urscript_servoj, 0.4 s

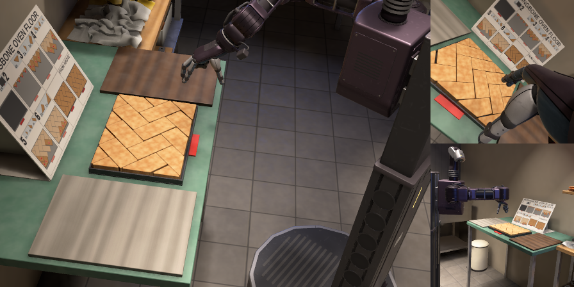R joints 93 -6 -92 96 57 -73 71, 421 228 996, 1 0 -100, 80 60 0, 81, tips 13 -11 103, 20 89 104, 6 90 106, -8 34 56, -18 33 50. Torso joints 662. Base. Camera -333 1255 1876, 42 -63 -65, -78 -62 8
servoj([1.6170, -0.1068, -1.6137, 1.6706, 0.9991, -1.2725, 1.2394])
rq_move(0)
set_thumb([0.013, -0.011, 0.103])
set_index([0.020, 0.089, 0.104])
set_middle([0.006, 0.090, 0.106])
set_ring([-0.008, 0.034, 0.056])
set_little([-0.018, 0.033, 0.050])
set_torso([0.662])
set_base([0.000, 0.000, 0.0000])

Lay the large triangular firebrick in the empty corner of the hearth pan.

servoj([1.6356, -0.1467, -1.6342, 1.6869, 1.0028, -1.2817, 1.3030])
set_thumb([0.013, -0.010, 0.103])
set_index([0.019, 0.089, 0.104])
set_torso([0.663])
set_base([0.000, 0.000, -0.0001])
